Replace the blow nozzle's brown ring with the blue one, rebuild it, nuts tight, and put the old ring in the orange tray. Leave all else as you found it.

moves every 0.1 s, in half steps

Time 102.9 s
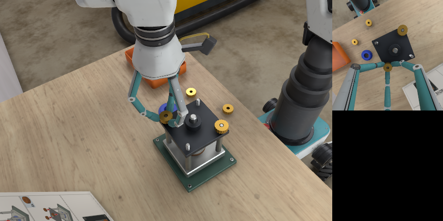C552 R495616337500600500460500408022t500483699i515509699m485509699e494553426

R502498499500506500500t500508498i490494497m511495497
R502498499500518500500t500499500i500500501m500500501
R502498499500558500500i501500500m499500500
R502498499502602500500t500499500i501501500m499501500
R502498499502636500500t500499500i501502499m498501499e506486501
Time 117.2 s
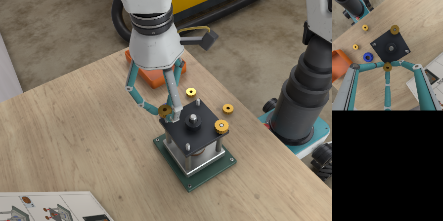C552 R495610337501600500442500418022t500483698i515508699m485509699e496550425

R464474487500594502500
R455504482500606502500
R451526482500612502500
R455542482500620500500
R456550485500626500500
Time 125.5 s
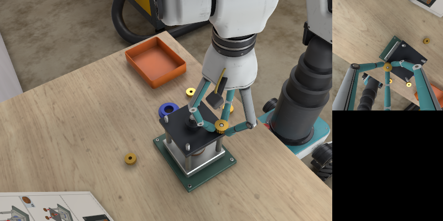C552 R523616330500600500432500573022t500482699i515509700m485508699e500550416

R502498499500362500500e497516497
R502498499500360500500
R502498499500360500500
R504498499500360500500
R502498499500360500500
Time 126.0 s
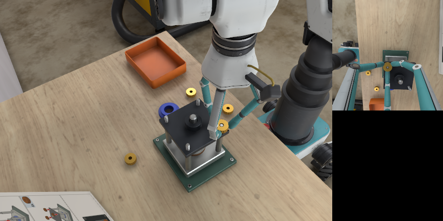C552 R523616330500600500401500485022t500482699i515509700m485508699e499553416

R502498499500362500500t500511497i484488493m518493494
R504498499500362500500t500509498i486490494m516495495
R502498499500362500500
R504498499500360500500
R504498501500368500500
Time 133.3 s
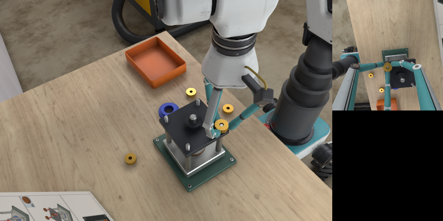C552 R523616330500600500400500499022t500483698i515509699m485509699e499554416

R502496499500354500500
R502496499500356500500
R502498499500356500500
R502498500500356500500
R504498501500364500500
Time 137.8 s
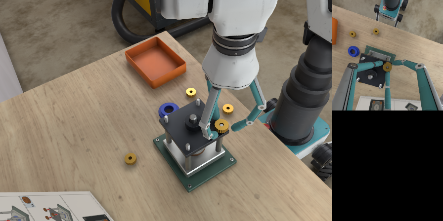C552 R523616330500600500533500406035t500476699i521512699m479512699e508531418

R502498500
Rt500501500i498499500m502499500
R502498500500496500500t500507500i496498500m504498500
R502498500500490500500t500508500
R502498499500476500500t500503500i496498500m504498500
R502498499500458500500t500498500i496498500m504498500
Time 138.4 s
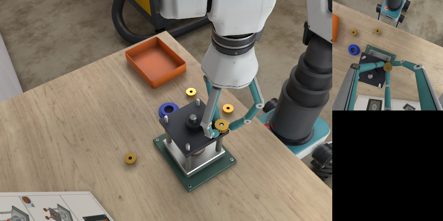C552 R523616330500600500540500409026t500481699i517510699m483510699e508532418

R504498499500426500500i496497500m504498500
R504498499500394500500t500504499i496497498m504497498
R502498500500372500500t500512497i489492495m512494495
R502498500500362500500t500517495i481488492m520490492
R502498500500358500500t500517495i481487492m521490492
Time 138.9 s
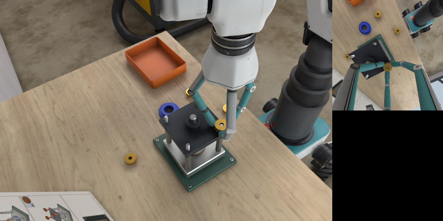C552 R523616330500600500593500463022t500483699i514511699m484508699e505537418

R504498501500356500500
R504498501500356500500t500515495
R504498501500356500500
R504498501500356500500e490524498
R504498499500356500500
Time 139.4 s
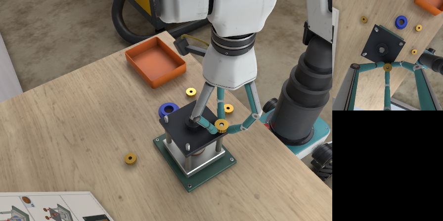C552 R523616330500600500581500559022t500483699i514510699m484508699e502543417

R504498501500356500500
R502498500500356500500
R502498500498356500500
R502498500498356500500
R502498500500356500500
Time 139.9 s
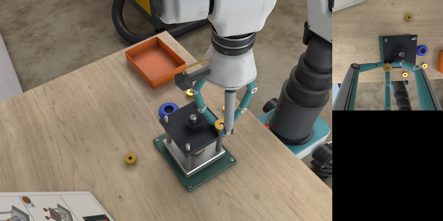C552 R523616330501600500493500600022t500483699i514510699m485508699e501548417

R502498500500356502500
R502498499500356500500i482488492m521491492
R502498499500356500500
R502498499500356500500e497516497
R502498499500356500500
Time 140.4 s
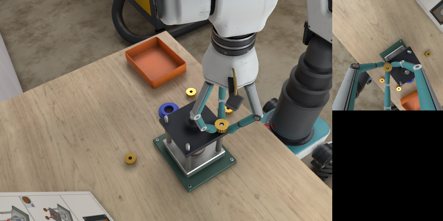C552 R523616330500600500412500547022t500483698i514510699m485508699e500552416

R502498500500356500500
R502498500500356500500
R502498500500356500500
R502498499500356500500
R502498499500356500500
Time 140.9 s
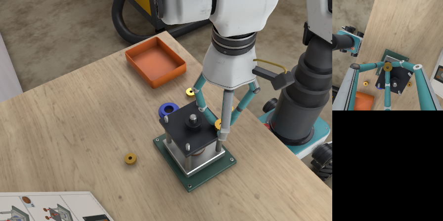C552 R523616330500600500413500451022t500483698i514510699m485508699e499555415

R502498499500356500500
R502498499500356500500
R504498499500362500500i481489493e498510500
R504498499500400500500
R504498499500444500500
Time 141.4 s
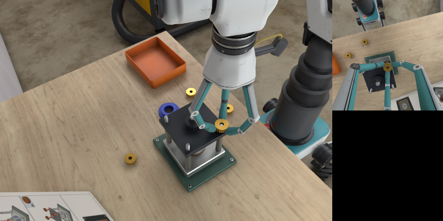C552 R523616330500600500483500401022t500483698i514510699m485509699e499557415

hold
hold
hold
hold
R502498499500506500500t500508498i490494497m511495497
R502498499500518500500t500499500i500500501m501500500
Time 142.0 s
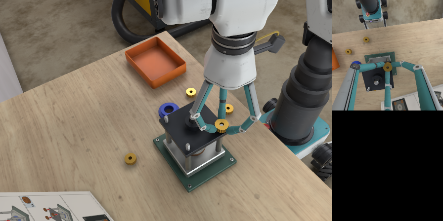C552 R523616330500600500488500401022t500483698i514510699m485509699e499557415

R502498499500558500500i501500500m499500500
R504498499500602500500t500499500i501501500m499501500
R504498501500636500500t500499500i501502499m498501500
R504498501500652500500t500498500i502502500m497501500
R502498500500656500500t500497500
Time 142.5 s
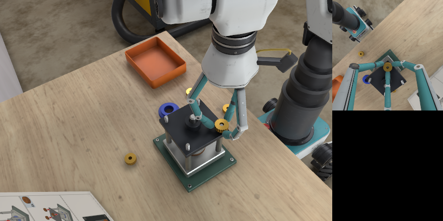C552 R523616330500600500429500430028t500480699i517512699m482511699e499556415

R502498499502658500500i503501500m497501500e503484505
R502498499502658500500t500498500i503500500
R502498499500658500500t500498500
R502500499500660502500m499501500
R502498500500660502500i501500500
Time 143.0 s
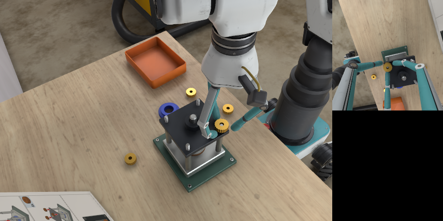C552 R523616330500600500405500532035t500476699i520512699m479512699e499553416

R502498500500660500500e505476503
R504498499500658500500
R502498499500658500500
R502498500500658500500
R502498500500658500500
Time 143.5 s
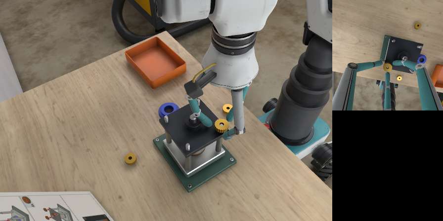C552 R523616330500600500487500599036t500476699i521513699m479512699e501548417

R502498500500658500500
R504498499500660500500
R504498499500660500500
R504498499502660500500e512472501
R502498499500658500500
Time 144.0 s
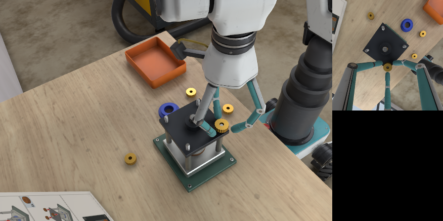C552 R523616330500600500583500555036t500476699i521513699m479512699e502543417

R504498501500658500500
R502498500500658500500
R502498500500658500500
R502498499500658500500
R504498499502658500500e521466497
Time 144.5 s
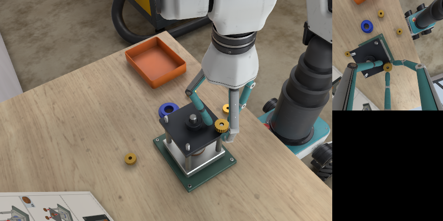C552 R523616330500600500587500450036t500476699i521513699m479512699e505537418

R502498499500652500500
R502498499500610500500
R502498500500562500500
R502498500
hold
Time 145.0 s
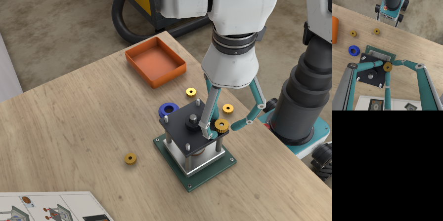C552 R523616330500600500534500406036t500476699i521513699m479512699e508532418

hold
hold
R502498499500496500500t500504500i496497500m504498500
R502498499500490500500t500509500
R504498499500478500500t500504500m504498500
R504498499500460500500t500503500i496498500m504498500
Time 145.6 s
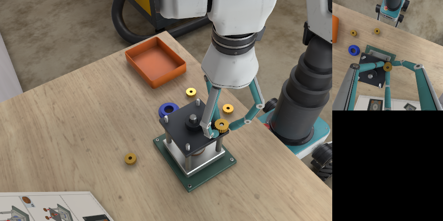C552 R523616330500600500538500407027t500481699i517510699m482510699e508532418

R504498499500426500500t500498500i496498500m504498500
R502498500500394500500t500501500i499499500m501499500
R502498500500372500500t500507498i493495497m509495497
R502498500500362500500t500514496i485490494m516491494
R502498500500358500500t500516494i480488491m521489491
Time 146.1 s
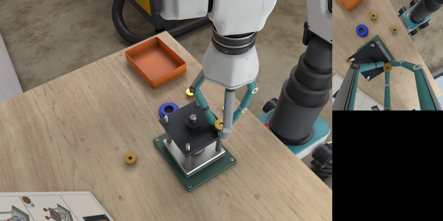C552 R523616330500600500589500454023t500482699i515510699m484508699e505537418

R502498499500356500500t500515495
R502498499500356500500
R504496499500356500500e488528497
R504498499500356500500m521490492
R504496499500356500500i482487493
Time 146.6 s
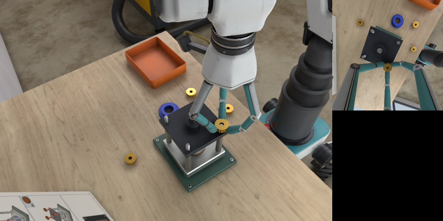C552 R523616330500600500586500550022t500483698i514510699m484508699e502543417

R504498499500356500500
R504498499498356500500
R504498501498356500500
R502498500498356500500e492520498
R502498500500356500500
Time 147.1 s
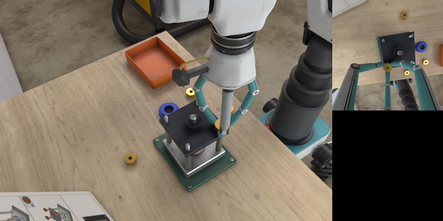C552 R523616330501600500504500600022t500483698i515509699m485509699e501548417

R502498500500356502500
R502496499500356502500
R502498500500356500500
R502498499500356500500
R502498499500356500500
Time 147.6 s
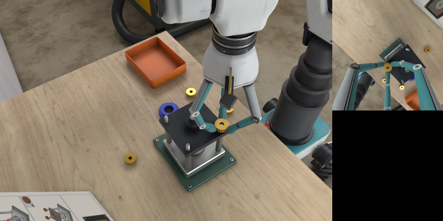C552 R523616330500600500417500556022t500483698i515509699m485508699e500552416

R502498500500356500500i481488492m520491492e496516499
R502498500500356500500
R502496499500356500500
R502498499500356500500
R502498499500356500500
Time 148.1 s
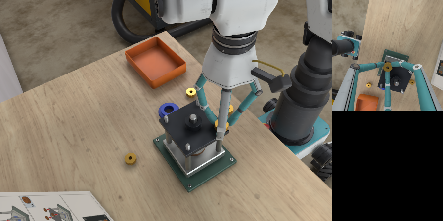C552 R523616330500600500408500460022t500483698i514509699m485509699e499555415

R502498499500356500500
R502498499500356500500
R502498499500362500500
R502498499500400500500
hold
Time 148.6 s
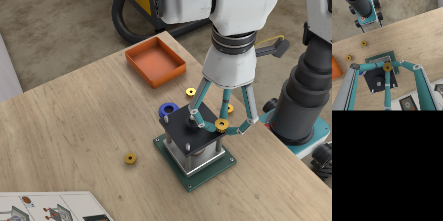C552 R523616330500600500479500402022t500483698i515509699m485509699e498558415

R504498499500476500500i480489492m520491492
hold
hold
hold
hold
R502498499500506502500t500507498i490494497m511495497
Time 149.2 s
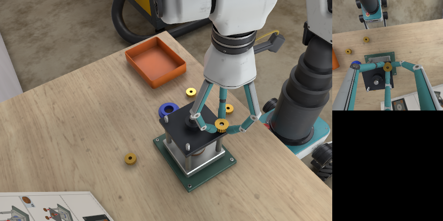C552 R523616330500600500489500401022t500483698i514510699m485509699e498558415

R502498499500520502500t500499500i500500501m501500500
R502498499502558500500i501501500m499500500e501492502
R502498499502602500500t500499500i501501500m499501500
R502498499500632500500t500499500i501502499m498501500
R504498501500648500500t500498500i501502500m497501500
